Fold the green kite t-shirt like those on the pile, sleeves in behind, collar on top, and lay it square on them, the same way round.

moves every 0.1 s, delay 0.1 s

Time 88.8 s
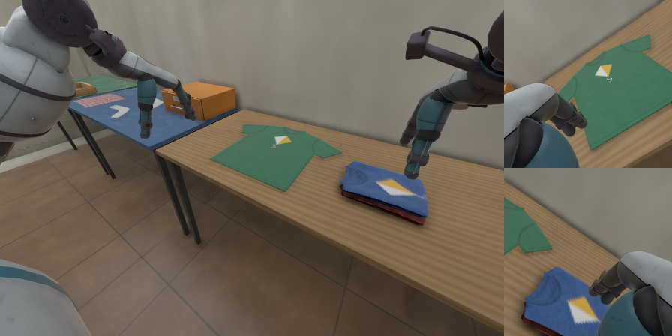C536 R582550331500600500556500583119t521486652i530630654m506630655e644526227 L445550368499600500445500417119t521513652i530370654m506370654e349567310 E534536

hold
R500497500e499507504 L500497500
R500490500e498515508 L500491499e501494501
R500482500e495516511 L500483499e502487501
R499476499e493511512 L499475500e501480501
R499472499500500499500e491507513 L499471500e500474501
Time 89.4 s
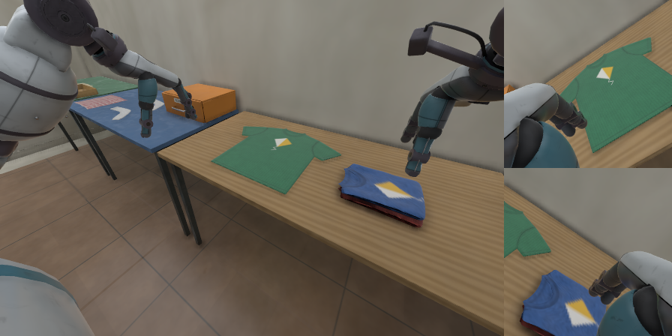C536 R583549332500600500556500583119t521486652i530630654m506630655e643535231 L445550369499600500445500417119t521513652i530370654m506370654e350569311 E534536

R500472500e491503512 L500472500e500473501
R500474501e491499510 L501474500e499474500
R500477501500500500500e492497508 L500477500e499477499
R500478500e492497508 L500477500e500478499
R500480500e491499508 L500479501e500480500
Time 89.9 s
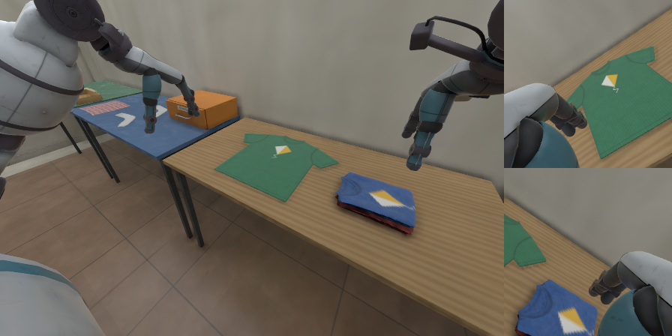C536 R585547334500600501556499583119t521486652i530630654m506630655e641549239 L447548371499600500445500417119t521513652i530370654m506370654e352567314 E534536

R500484501e490503509 L501483501e501483499
Re489510509 L501491501e501491499
Re492512507 L500498500
R500502500499500500500
L500500500
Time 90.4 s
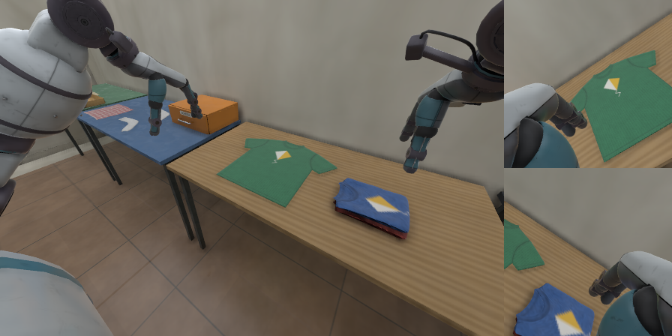C536 R586551336500600500555500583119t521486652i530630654m506630655e637560244 L448551373499600500445500417119t521513652i530370654m506370654e353568315 E534536

R500498500
hold
L500499500 B503502502
B511506508
B522514517
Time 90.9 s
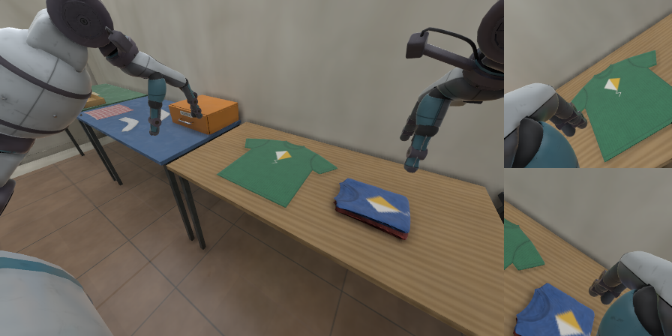C536 R586550336500600500555500583119t521486652i530630654m506630655e637560246 L448550373499600501445500417119t521514652i530370654m506370654e353568317 E534536

B533521526
B543528532
B550532537
B553534541
B554535542
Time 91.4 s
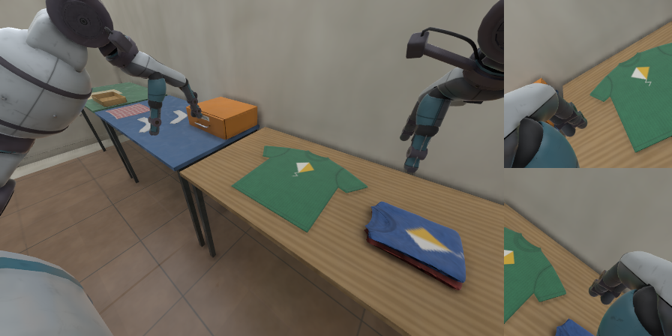C536 R586550336500600500555500583119t521486652i530630654m506630655e637560239 L448550373499600500445500417119t521513652i530370654m506370654e355568314 E534536

B552534540
B547531536
B540526531
B531519524
B520512516
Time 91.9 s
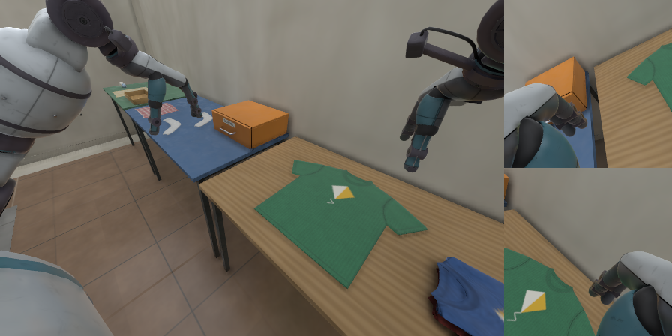C537 R586550336500600499555501583119t521486652i530630654m506630655e637560240 L448551373500600500445500417119t521513652i530370654m506370654e355568313 E534536

hold
hold
hold
R500499498500500500500 B501501501 E492501
E468503
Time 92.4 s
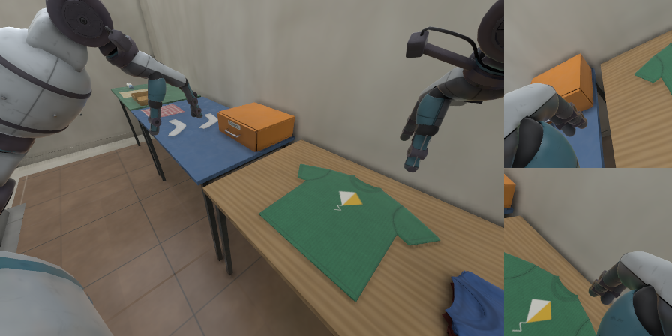C536 R586550336500600500555500583119t521486652i530630654m506630655e637560246 L448550373499600500445500417119t521514652i530370654m506370654e353568316 E534536

E435506
E404509
E388511
E390511
E413509
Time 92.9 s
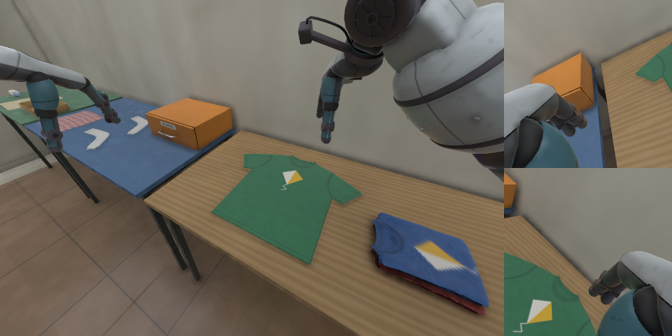C539 R538549361500600499519501598119t521486652i530630654m506630655e620559297 L396549342499600500481500402119t521514652i530370654m506370654e331567253 E511539

E447505
hold
hold
hold
hold
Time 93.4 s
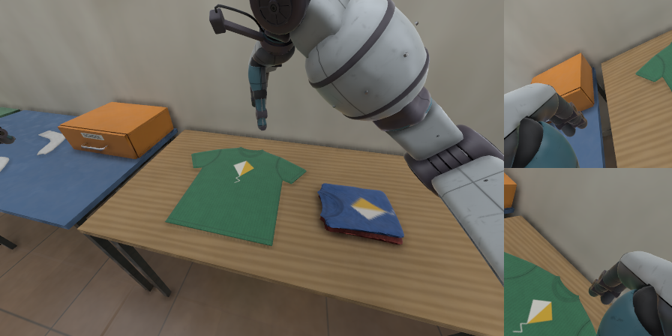C540 R505549367501600499495501600119t521486652i530630654m506630655e600558324 L372549314499600500505500400119t521514652i530370654m506370654e331567212 E497540

hold
hold
hold
Le502507507
Le503512511
Le504514513
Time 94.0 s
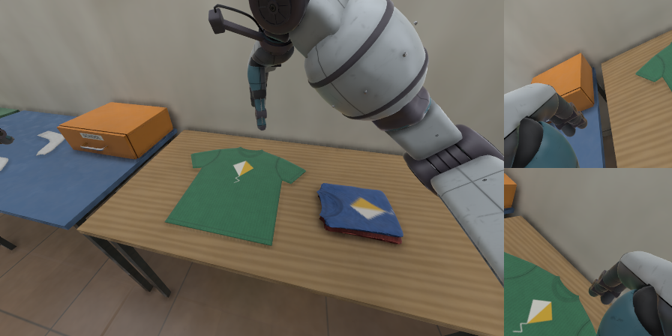C540 R505549367501600500495500600119t521486652i530630654m506630655e600558324 L372549314499600500505500400119t521514652i530370654m506370654e331568212 E497540

Le504514513
Le505515514
Le505515514
L500500500e506515516
Le507516518
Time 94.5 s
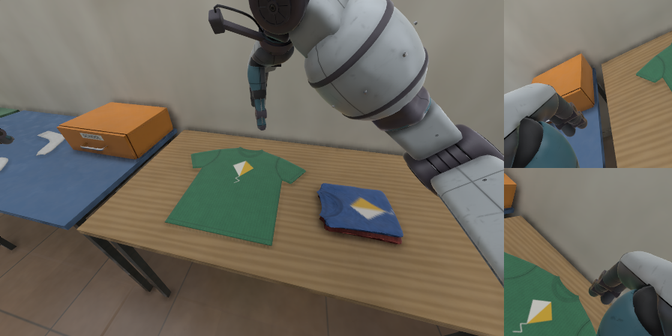C540 R505549367501600500495501600119t521486652i530630654m506630655e600558324 L372549314500600500506500400119t521514652i530370654m506370654e334576220 E497540

Le508516519
Le508515519
Rt500501501i500499501m500498500 L501500501t500499500i500501500m500502500e507512517
R501501502t500505501i500495501m500495500e504497499 L504501505t500495501i500505501m500505500e500499505
R503503505500501500500t500508501i500492501m500492500e508492497 L509503511t500492501i500508501m500508500e491482490
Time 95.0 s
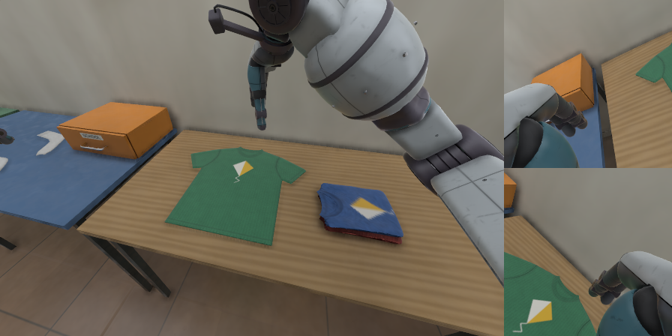C540 R505549367501600499495501600119t521488652i530626655m506628654e601558324 L373549315500600500506500400119t522511652i530373654m506372654e338583229 E497540

R505505508500502500500t500511501i500492500m500490500e513488496 L515505518t500490501i500509501m500510500e485465481
R506506511500502500500t500511501i500496498m500489500e515485495 L519506523t500490500i500509500m500511500e486461485
R507507512500502501500i500497498m500489500e515486494 L521507526t500490500i500510500m500511500
R507508512500503501500i500496499m500490500e515488494 L521507528501499499500t500490500i500510500m500510500
R507508512500503500500t500502498i500493500m500490500e513489495 L521507528t500490500i500510500m500510500
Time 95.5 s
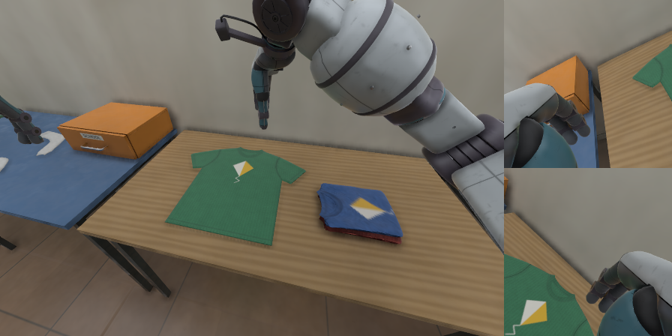C540 R508552372501600499498501600091t522502654i530616655m506613654e606552322 L381552325499600499505499400089t522497653i530388655m506388654e332568224 E497540

R506507513501503500500t500505499i500490500m500490500e510489496 L521508528t500489500i500510500m500510500
R506508513t500508500i500490500m500489500e511490495 L522508528t500489500i500510500m500511500
R506509513500502501500t500510500i500490500m500489500e510489495 L524509530t500490500i500510500m500511500e512513539
R508511515500504501500t500511500i500490500m500489500e509490495 L527511534t500491500i500511500m500511500e514513541
R510512516501504500500t500510500i500489500m500495500 L529512537t500491500i500505500m500505500
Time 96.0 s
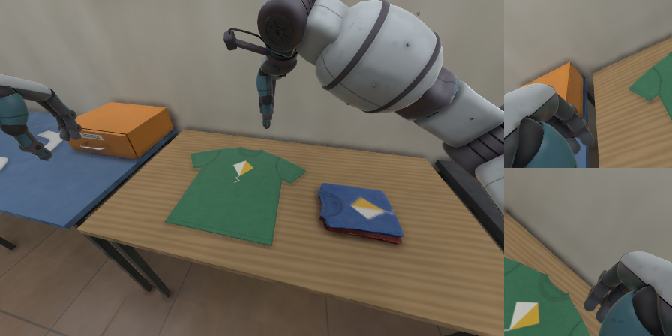C540 R511556378501600499503501600065t522512653i530600655m506595655e611546320 L393556340500600499506499400056t522480653i530404655m506405654e335567239 E497540

R509513516501504500500t500510500i500495500m500496500 L530513538t500498500i500505500m500504500
R509514517500504500500t500510500i500495500 L530514539t500498500
R509514518500504501500t500500499 L529514539501499500500t500498499i500504499
R509514517500504501500t500508499i500490499m500496499 L529515538t499500500i500501500
R509515516501504500500t500501500i500498500m500499500 L529515537t500499500i500499500
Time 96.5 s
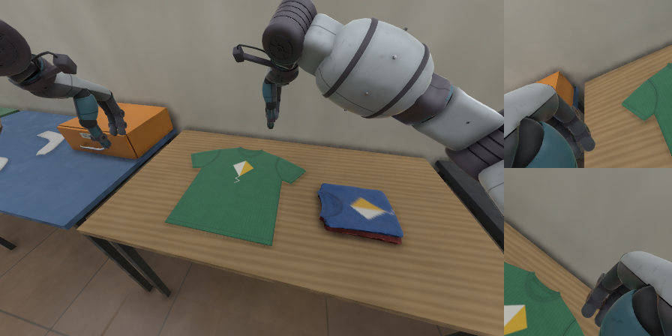C540 R516564388500600499512501599044t522524653i530588655m506589654e613548319 L410564362500600499507499400043t521474653i530412654m506410654e349576267 E497540

R509516516501504500500t500503500i500498500m500499500 L528516537i500499500
R508517516501505500500i500503500m500502500e501505499 L527516538
R508517517501505500500m500501500 L527518538t500499500
R508518517500505500500 L527518538501499500500
R509519517500505500500 L526519538
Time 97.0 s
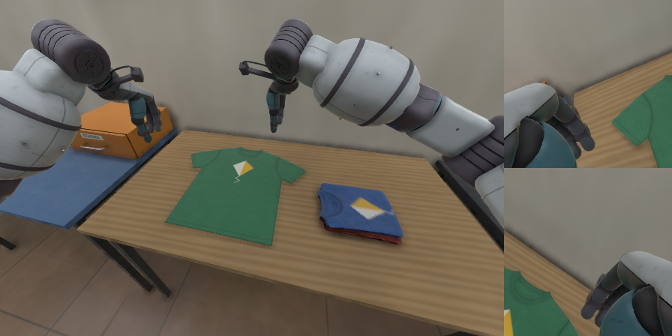C540 R520572396500600500519500598041t522527653i530589654m506589654e613551318 L423572380500600499507499400043t521474653i530411655m506411654e360580281 E497540

R509519516501505500500 L526520538
R508520516501505500500 L525521538
R508521516501505500500 L524522538e525504521
R507523516500505500500e498507500 L523523538501499500500e525503519
R507523516500506500500e496507501 L522524538
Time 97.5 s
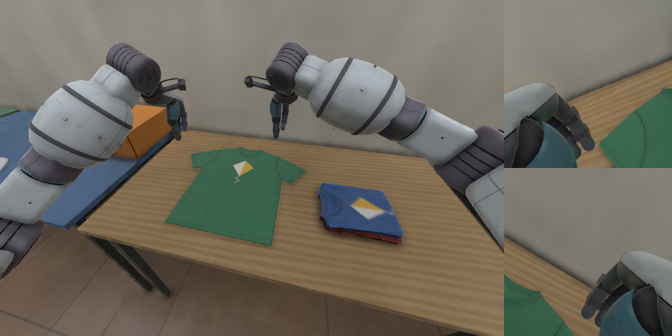C540 R525582405500600500528500596041t522527653i530589654m506589654e612556318 L437582400500600499508499400042t521473653i530411655m506411654e375583294 E497540

R507523516501506500500e496508501 L521525538
R507527515501506500500e496511501 L519527537e531512516
R507528515501506500500 L518528537502499499500
R507529515500505500500 L518530536
R507530515501506500500 L517532535501499500500
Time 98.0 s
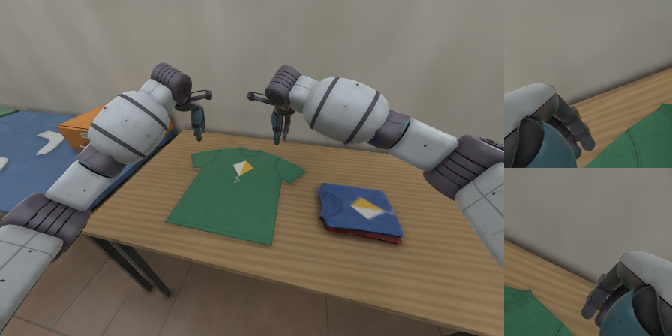C540 R528596413500600500538500592041t522527653i530589654m506589654e610560319 L448596420501600499509499400042t521473653i530411655m506411654e391587304 E497540

R506533514501506500500e491520500 L516534533
R505533513501506500500 L514534531
R504530511500505500500 L510531527502499500500
R503525508500504500500 L507526521
R502520505501503500500 L504520515
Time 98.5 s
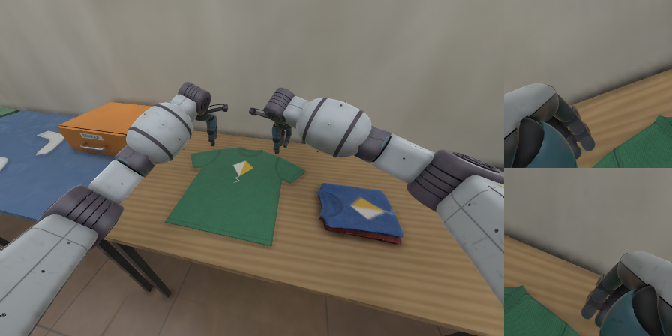C540 R531612420500600499547501588041t522527653i530589654m506589654e605569319 L456612435500600499510499401042t521473653i530411655m506411654e406588311 E497540

R502513504501502500500 L501514509
L499508504
hold
L499500500
hold
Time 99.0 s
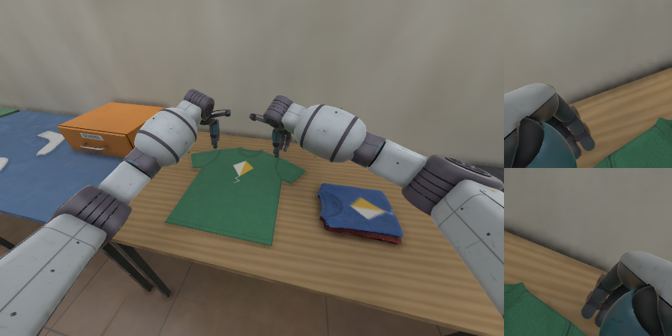C540 R532617421500600500549500587041t522527653i530589654m506589654e604572319 L457617439500600500510500401042t521473653i530411655m506411654e410589312 E497540

hold
hold
R501501500
hold
R501500500
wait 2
R500502500 L500502500
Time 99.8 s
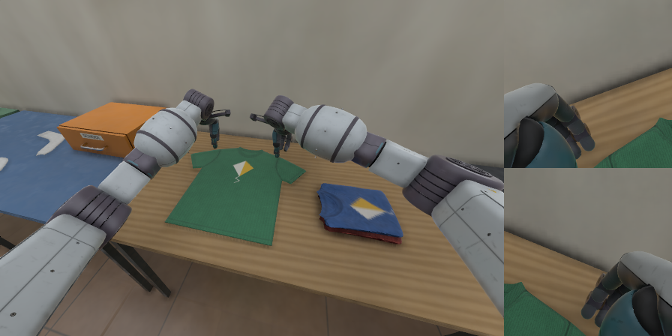C540 R532617421500600500549500587041t522527653i530589654m506589654e604572319 L456617439500600500510500401042t521473653i530411655m506411654e410589312 E497540

R500503500 L500504500
R500506500501501499500 L500506500
R500507500 L500507500
R499510500 L500509500501500500500
R500510500 L500511500
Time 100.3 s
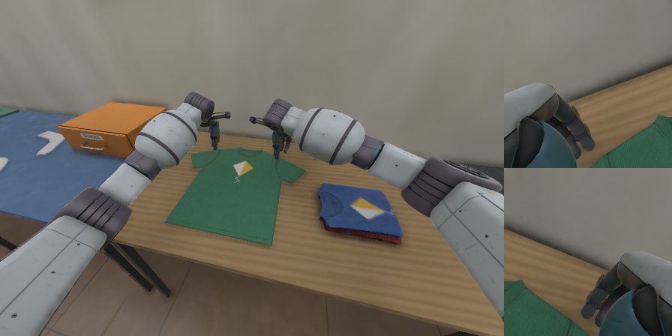C540 R532620421501600501550499587041t522527653i530589654m506589654e604573319 L456620439500600500510500401042t521473653i530411655m506411654e410590311 E497540

R500512500501500500500e501502499 L500512500501499500500
R500512500 L500512500
R500512499501500499500 L500511499501500500500
R500511499 L500511500
R500510500 L500510500501500500500
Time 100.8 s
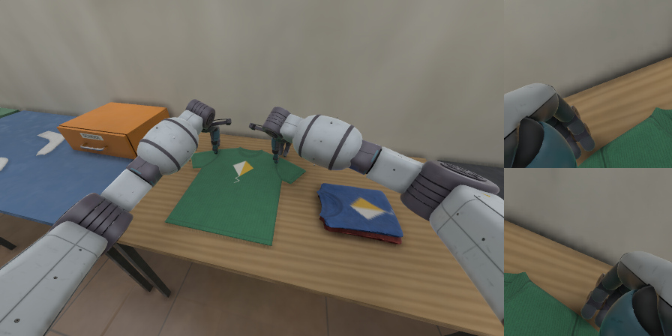C540 R532626421501600502550497587041t522527653i530589654m506589654e603575318 L456626439500600502511502401042t521473653i530411655m506411654e410594310 E497540

R500508500501500500500 L500509500501500500500
R500506500 L500507500
R500504500 L500505500e497500499
R500502500
hold
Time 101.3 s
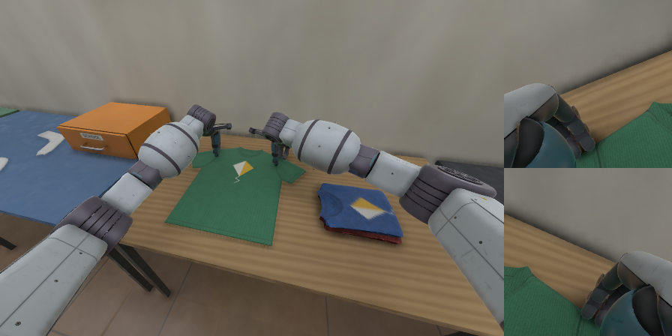C540 R532629421501600503550497587041t522527653i530589654m506589654e603577318 L457629439500600503511503401042t521473653i530411654m506411654e409595309 E497540

hold
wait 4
L501500500
hold
hold
hold
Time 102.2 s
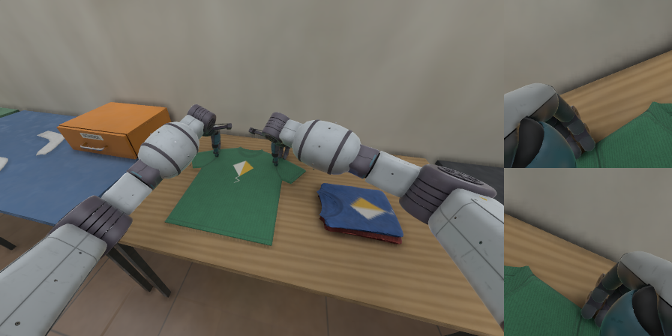C540 R532629421501600503550497587041t522527653i530589654m506589654e603577318 L457629439500600503511503401042t521473653i530411655m506411654e409595309 E497540

R500502500 L499502500
R500503500 L500503500
R500504500 L500504500
R500505500 L500504500
Rt500499501
hold
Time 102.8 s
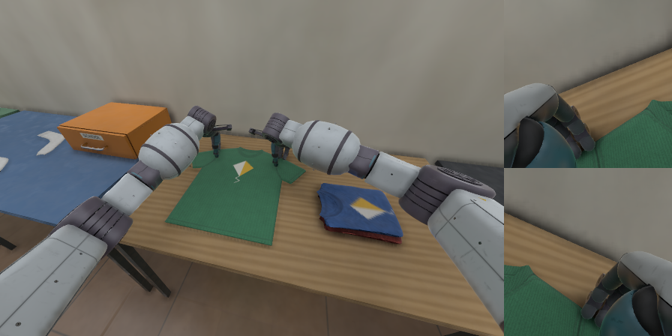C540 R532630422501600503550497587041t522528653i530589654m506589654e603578318 L457630439500600503511503401042t521473653i530411654m506411654e409596309 E497540

hold
Rt500498500
Rt500501500i500499500m500499500 Lt500499500i500501500m500502500
R500504500t500504500i500496500m500496500 Lt500496500i500505500m500505500
R500502500m500496500 Lm500505500
Rt500504500i500496500m500496500 Lt500496500i500505500m500505500
Rt500504500i500496500m500496500 Lt500496500i500505500m500505500
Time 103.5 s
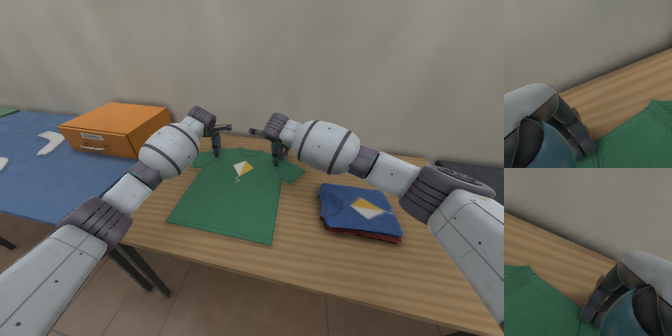C540 R532629421501600503550497587035t522530653i530585654m506585654e603578318 L457630439500600503511503401035t521470653i530416655m506415654e410596309 E497540

Rt500504500i500496500m500496500 Lt500496500i500505500m500505500
Rt500504500i500496500m500496500 Lt500496500i500505500m500505500
Rt500505500i500496500m500495500 Lt500496500i500505500m500505500
Rt500505500i500496500 Lt500495500i500505500m500505500
Rt500505500i500496500m500495500 Lt500495500i500505500m500505500
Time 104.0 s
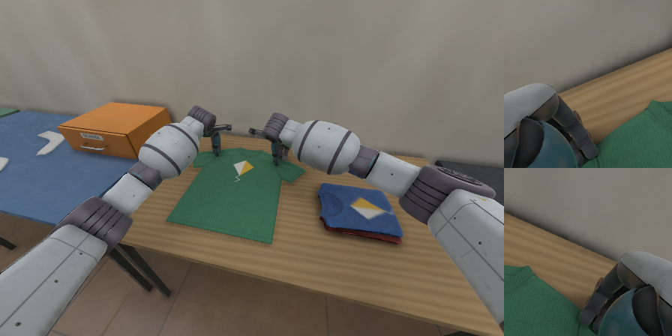C540 R532629421501600503550497587023t522535653i529579654m506579654e603578318 L457630439500600503511503401023t522466653i530423655m506423655e409595309 E497540

Rt500505500i500496500m500495500 Lt500495500i500505500m500505500
Rt500506500i500496500m500495500 Lt500494500i500505500m500505500
Rt500506500i500495500m500495500 Lt500494500i500506500m500505500
Rt499506499i500495500m500495500 Lt500493500i500506500m500505500
Rt499507499i500495500m500495500 Lt500493500i500506500m500505500
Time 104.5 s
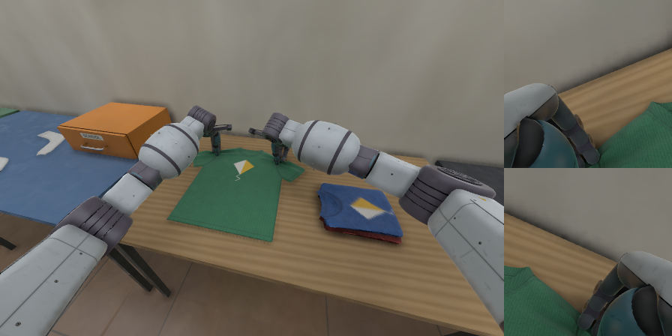C540 R532629421501600503550497587010t522542654i529573655m506571654e603578318 L457630439500600503511503401009t522460654i530431655m506431655e409595309 E497540

Ri500495500m500495500 Lt499492499i500507499m500506499
Rt500504500i500494500m500495500 Lt499492499i500506499m500506500
Rt500504500i500494500m500495500 Lt499492499
Rt500505500i500493499m500495500
Rt499506500m500495500 Lt500492497i500506498m500503498
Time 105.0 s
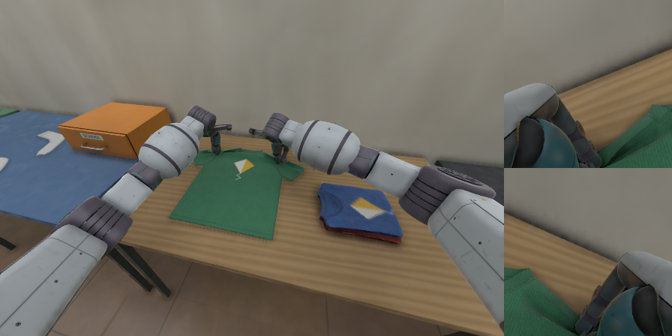C540 R532629422501600503550497587000t522547654i529566655m506564655e603578318 L457630439501600503511503401000t522453654i530438655m506438655e409595309 E497540

Rt499503499i500497499m500499499 Lt501480493i499513495m500507496
Rt501515495i500490496m500495497 Lt503471488i499519492m501510495
Rt502525490i499483493m501491495 Lt503469487i499520491m501510495
Rt503531487i499479491m501489495
L499503501
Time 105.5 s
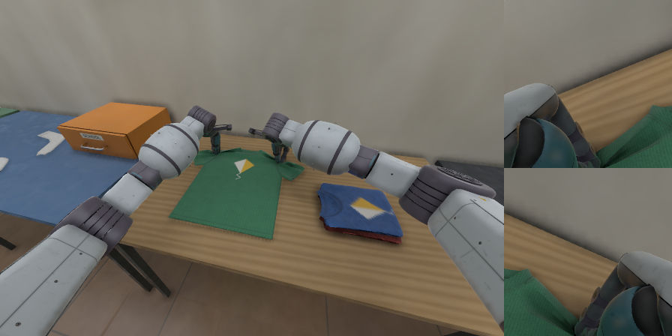C540 R532629422501600503550496587000t521552653i529562655m506559653e603578318 L457630439501600503511503401000t519450653i528439654m506443653e409596309 E497540

R500500501500499499500 L499500500501500501500
R501496500 L499496500
R500491499501499499500i500478490 L499491500501500500500
R500486499502499499500e504492501 L500485499502500500500
R499480499502499499500e504489501 L500481498503500500500
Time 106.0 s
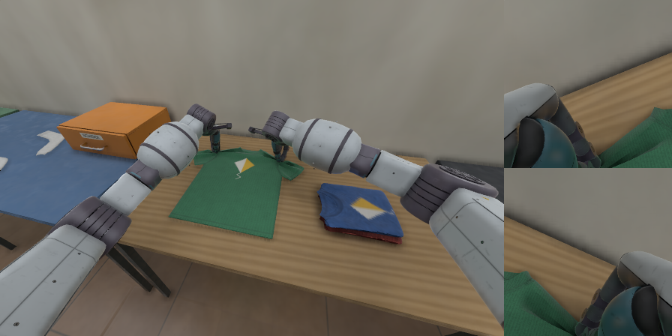C540 R532626421503600505549494587000t520552653i530562655m506558653e604576317 L457626439500600505511505401000t520450653i529439654m506443653e408595308 E497540

R499477498502499499500e504489501 L501478498503500500500
R499477498502499499500e504490501 L501476498502500500500
R499478499503499499500 L501478498502500501500
R499477499503499499500t501499500i500502499m500506501 L500478499503500501500
R499478498502498498500i500502499 L500478499503500500500
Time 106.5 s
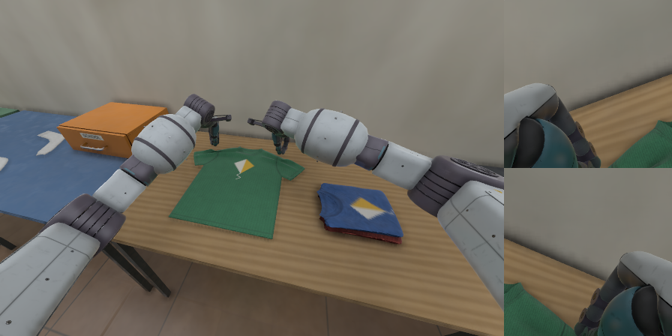C540 R532615421504599509547490588000t521552653i530562655m506558653e606572318 L457616438499600510511510401000t520450653i529439654m506443653e406593309 E497540

R499480499t501501500i499499499 L500479498502500500500t502500500i501497500m500492502
R499482499501499499500t503524490i498483493m500495497 L500482498502500500500
R499487499502499499500t503520492i499486494m500495497 L500487499t502499500m500494502
R500491500t502508497i501493497m500498499 L500492500t503483494i500511495m501503498
Rt502502499i501497499m500501500 L501495500t502487496i500509497m501504498
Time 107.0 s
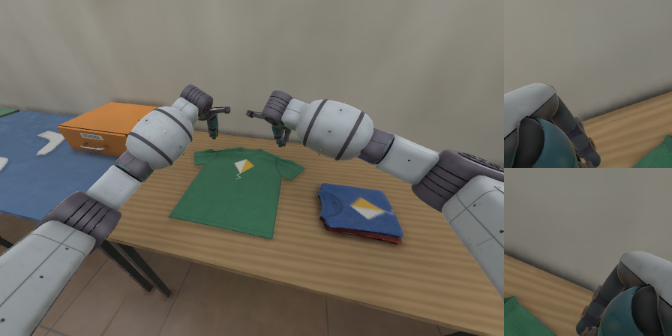C540 R531605420506599513544486588000t520553652i530565654m506562653e607568319 L457606438499599514511514402000t520449653i530436654m506437654e404591309 E497540

Rt501500500i500498500m500501501 Lt501497499i500503499m500501499
Ri500499500 Lt501500500i500501500
Rt501501499 Lm500499500
Lm501500500 E502500
Ri500498499 Lt501498499m500501500 E515502
Lm500501500 E542506
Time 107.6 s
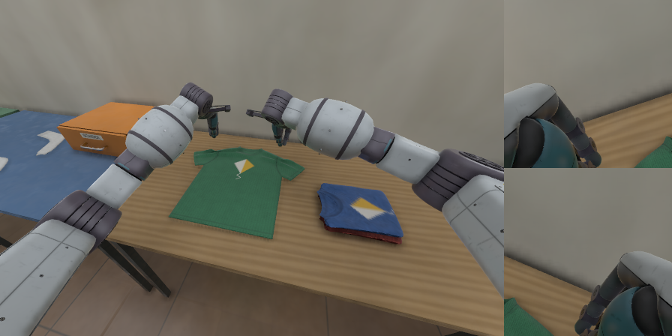C540 R532605420506599513545486588000t520551652i531565655m506563654e607568319 L457606438499599513511513401000t520449653i531435655m506436654e405591309 E497540

E576511
E608516
E633520
E648522
L500500500501500500500 E651523
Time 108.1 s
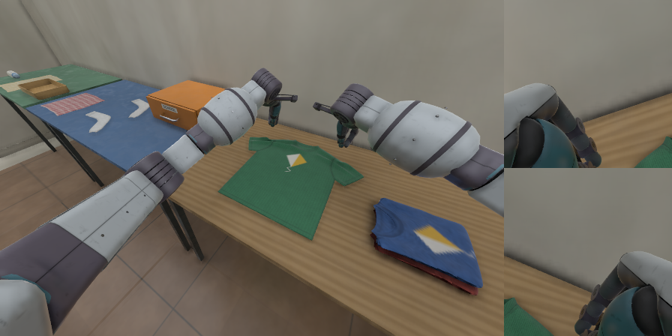C543 R603604394511599509575486564000t520551652i531565655m506563654e633567271 L541605438504599513472513405000t520449653i531435655m506437654e443589340 E520543

E641521
E620518
E588513
E552508
hold
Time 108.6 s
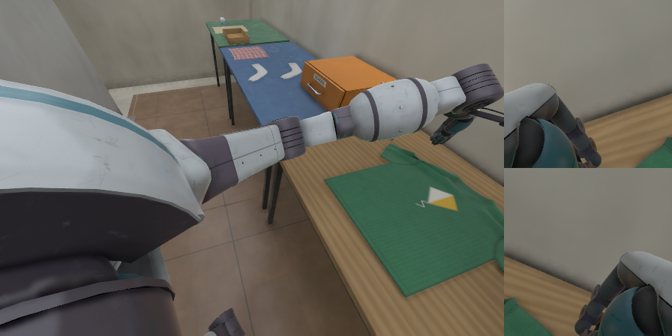C549 R684602290514599500599486500000t520551652i531565655m506563654e628565176 L666603364512599507417514446000t520449653i531435655m506437654e527588353 E560549

hold
hold
hold
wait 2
E497499
E481496
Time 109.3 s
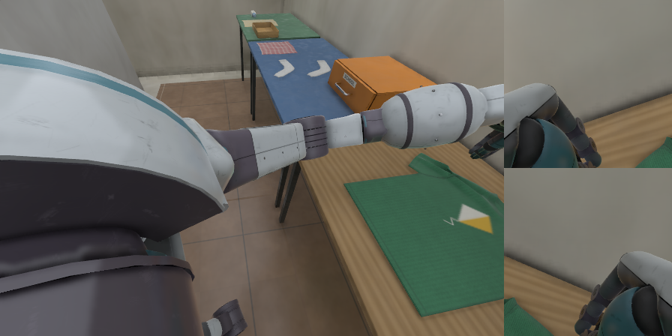C550 R688602274514599499599486492000t520551652i531565655m506563654e623565166 L676602350513599506413514453000t520449653i531435655m506437654e538587350 E565550

E452491
E417485
E386480
Rt501503500 Li499502499 E365477
E358475
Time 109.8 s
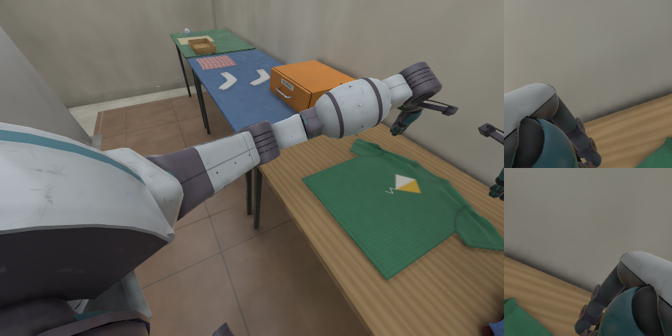C546 R662603336514599504595486526000t520551652i531565655m506563654e638566211 L625603402510599510434514426000t520449653i531435655m506437654e495589355 E545546

E367477
Li500502499 E389480
E423487
hold
hold
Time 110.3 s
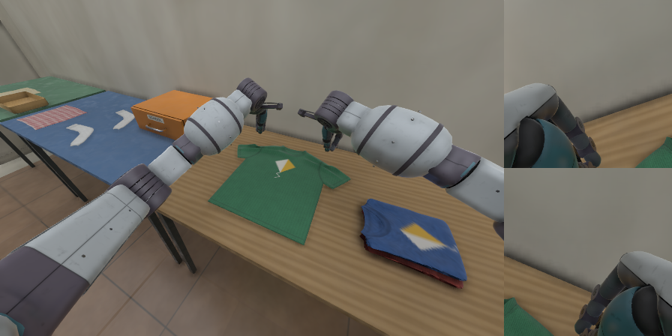C540 R574605408509599511563486576000t520552653i531565655m506563654e624568292 L505606442502599514488514402000t520450653i530435654m506437654e425591329 E510540

Rt501502499
hold
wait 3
B500500499
B500502497
B499505495
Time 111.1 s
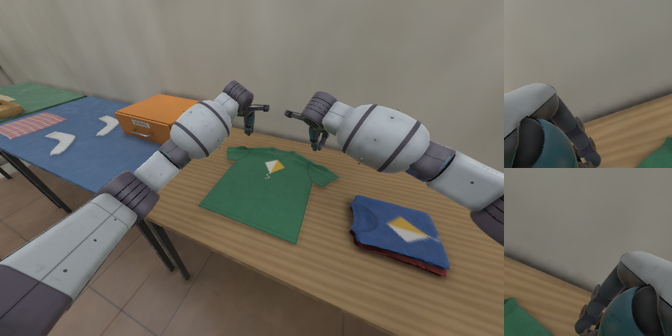C540 R567605411509599511560486578000t520551652i531565655m506563654e622568297 L497606442502599514492514401000t520449653i530435654m506437654e421591326 E508540

B498509492
B498512489
R499499499 L499500500 B498516486
B498518483
Li500501500 B497521481
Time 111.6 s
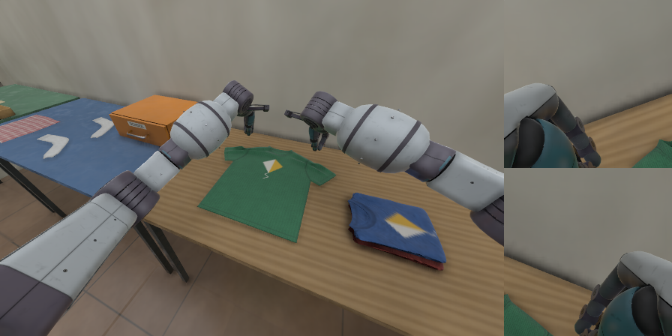C540 R567605411509599511560486578000t520551652i531565655m506563654e622568297 L497606442502599514492514401000t520449653i530435654m506437654e421591326 E508540

B497523479
B497526476
Li500502499 B497528473
B496530472
B496532470
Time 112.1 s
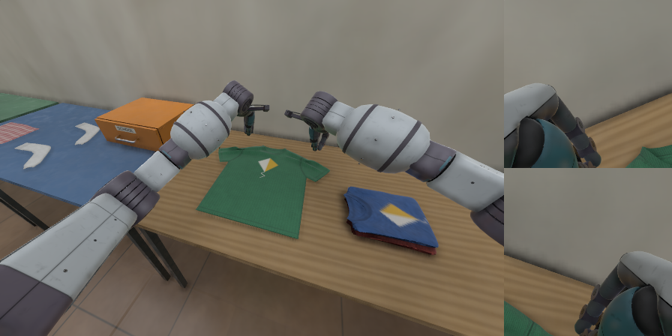C540 R567605411509599511560486578000t520551652i531565655m506563654e622568297 L497606442502599514492514401000t520449652i530435655m506437654e421591326 E508540

B496534468
B496536466
B495538466
B495539465
B495540463
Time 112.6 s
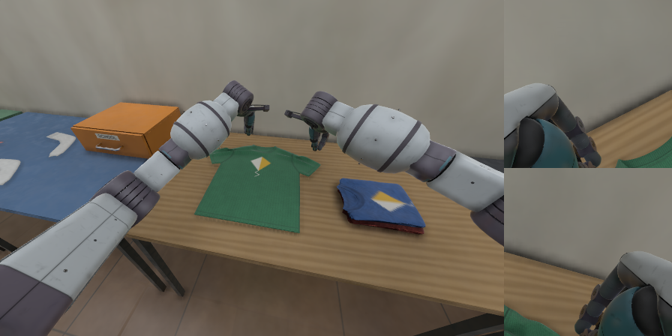C540 R567605411508599511560486578000t520551652i531565655m506563654e621568295 L497606442501599514492514401000t520449652i530435654m506437654e421591327 E508540

B496540462
B496541462
B495541462
B495541462
B495541462
